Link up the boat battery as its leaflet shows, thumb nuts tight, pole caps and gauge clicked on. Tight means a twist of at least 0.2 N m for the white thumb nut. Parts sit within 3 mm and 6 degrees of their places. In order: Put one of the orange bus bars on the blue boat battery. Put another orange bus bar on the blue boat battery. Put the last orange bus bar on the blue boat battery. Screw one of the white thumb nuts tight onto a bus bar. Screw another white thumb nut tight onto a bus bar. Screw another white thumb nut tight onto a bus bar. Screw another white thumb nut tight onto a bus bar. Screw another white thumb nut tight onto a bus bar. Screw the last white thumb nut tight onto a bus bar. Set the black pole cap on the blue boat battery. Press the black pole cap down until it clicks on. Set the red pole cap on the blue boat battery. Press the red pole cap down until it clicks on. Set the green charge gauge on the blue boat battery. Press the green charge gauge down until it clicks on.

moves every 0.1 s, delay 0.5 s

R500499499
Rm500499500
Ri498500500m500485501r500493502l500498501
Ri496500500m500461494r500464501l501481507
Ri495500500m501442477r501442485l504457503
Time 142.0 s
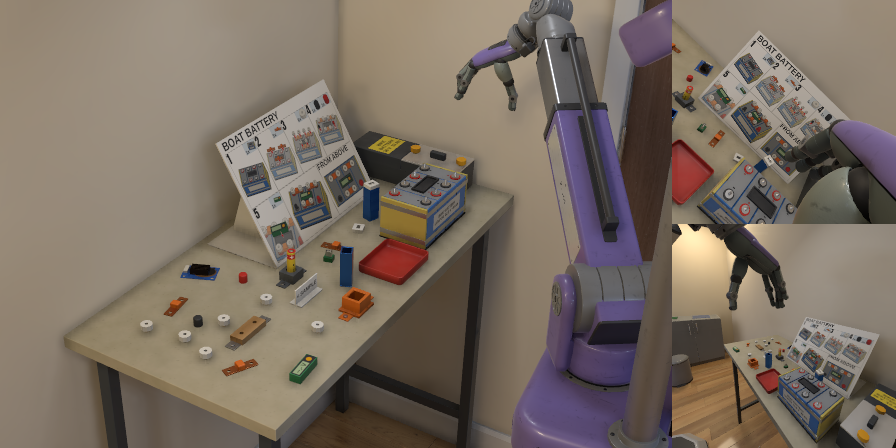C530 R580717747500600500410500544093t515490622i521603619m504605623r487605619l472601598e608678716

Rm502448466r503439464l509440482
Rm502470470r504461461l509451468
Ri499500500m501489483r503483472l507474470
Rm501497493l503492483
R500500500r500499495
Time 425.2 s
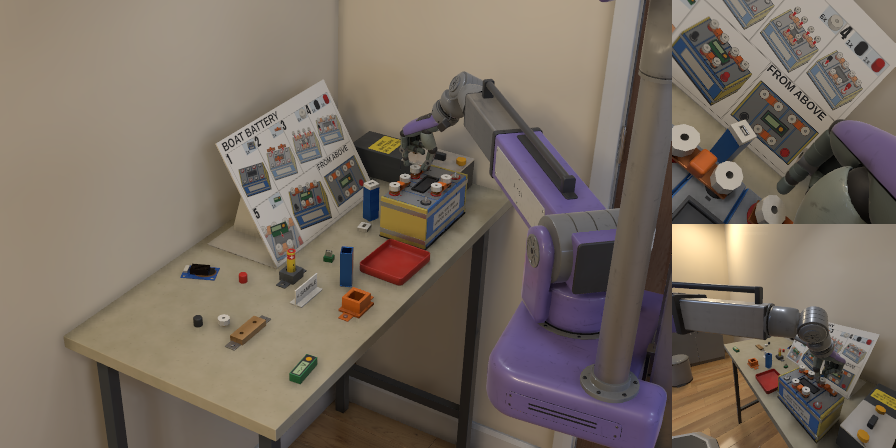C530 R550776793500600501405500531013t516525622i515570623m506536586r492532579l482532570e581726765

R500500499498482500500t499499500i500497500
R500500499499492500500t500503499
R500499499500500500500t501509497i501494499m500499498r500499497l500500498
R500499499500522500500t501514496i502489498m500498496r500499496l501499496
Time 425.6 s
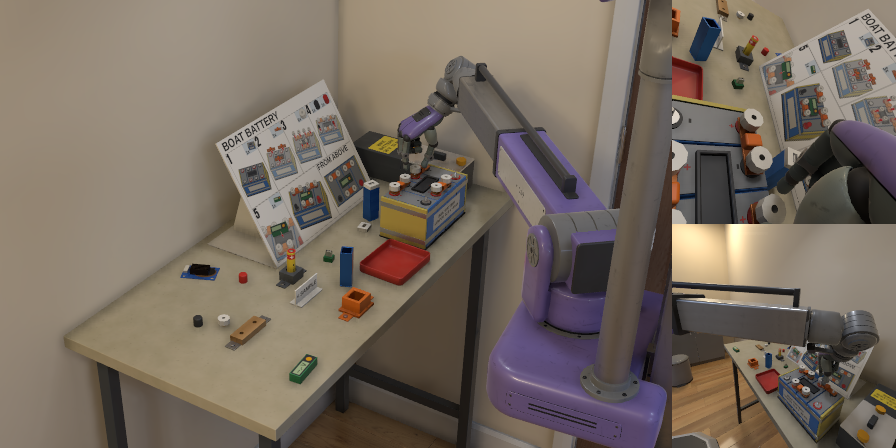C530 R550777793500600501413501451010t516528622i515569623m506536587r492532579l482532570e575726786

R500499499500544500500t501514496i502488498m500498496r500499496l502499496
R501499499500554500500m500498496r500499496l502499496
R500499499500556501500i501488497m500498496r500499496l501499496
R500499499501557501500m501499496r500499496l501499496
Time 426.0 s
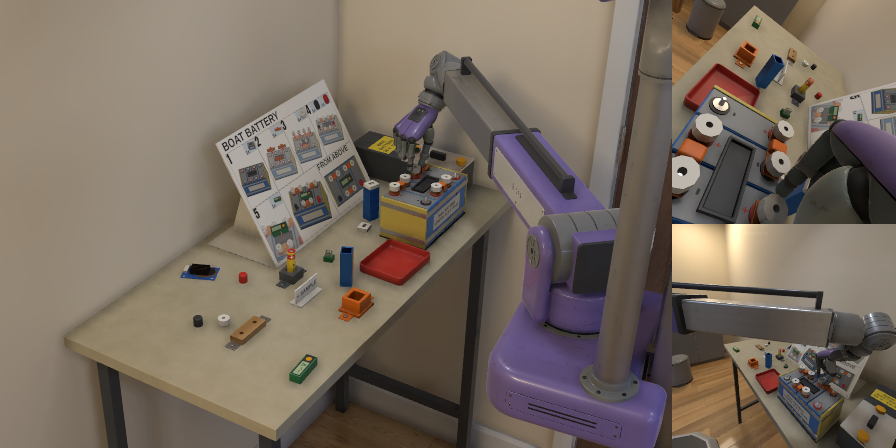C530 R550777793500600500428500431008t515529622i515566623m506536587r492532579l482532570e572727790

R500499499501557500500m501499496r500499496l501499496
R499499499501556500500t502513496m500499496r500499496l501500496
R499499499502557501500m500499496r500499496
R500498499502557500500m500499496r500499496
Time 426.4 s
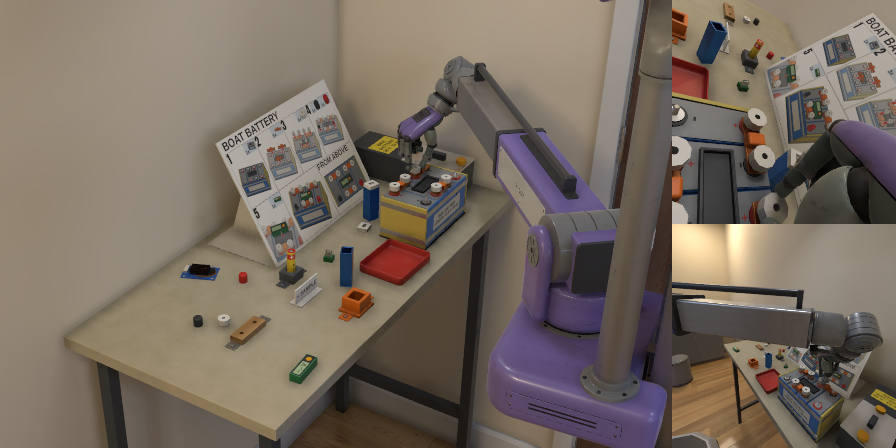C530 R550777793500600499401500487004t515530622i516565623m506534582r492531574l483531565e581727773

R500498499502557500500m500499496r500499496l500500498
R499499500502557499500
R499499500501557499500m500500497r500500496l500501499
R500498500501556499500
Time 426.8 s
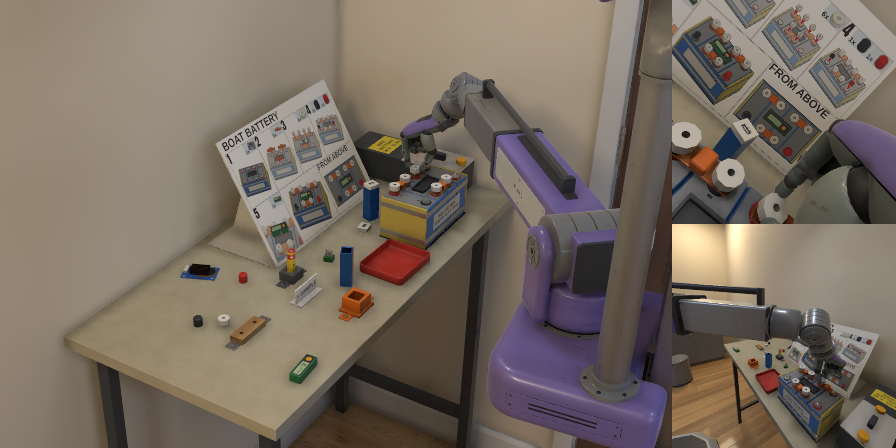C530 R550777793500600499425500566004t515530622i515565622m507532577r492529570l484530560e577727751

R500499499501557499500
R500499499500557499500m500501498r500501498
R500499500500557499500
R500499500500557499500
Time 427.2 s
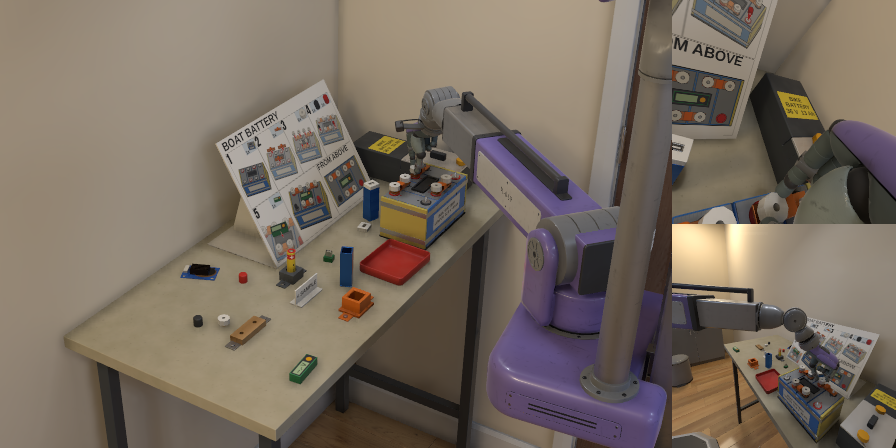C530 R550777793500600500500500600003t515531622i515565622m507531573r492528566l484530557e560727741

R500499500499557499500
R500499500499557499500
R500499500499554500500t501509497i501491498
R500498499499533500500t500503499i500497499r500500499
